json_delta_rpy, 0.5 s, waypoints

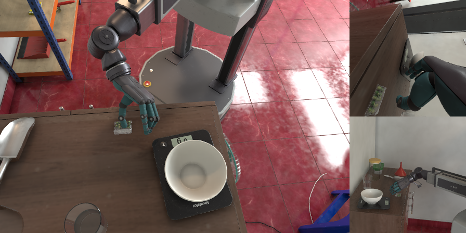R 651 223 52, 64 35 -69, -42 91 8, 56, tips 15 13 122, 21 83 123, 4 83 123, -13 84 120, -28 84 106. Camera 852 460 636, -43 -26 -86, -62 79 7

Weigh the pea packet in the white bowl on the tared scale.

{"arm": {"position": {"x": 5.9, "y": -52.9, "z": -23.2}, "rotation": {"roll": -1.8, "pitch": -0.3, "yaw": 8.3}, "grip": 0.68, "thumb": {"thumb_x": -0.1, "thumb_y": -4.4, "thumb_z": -0.1}, "index": {"index_x": -0.8, "index_y": 3.5, "index_z": 0.0}, "middle": {"middle_x": 0.0, "middle_y": 3.7, "middle_z": 0.0}, "ring": {"ring_x": 0.0, "ring_y": 3.6, "ring_z": -0.1}, "little": {"little_x": 0.2, "little_y": 3.3, "little_z": -0.7}}}
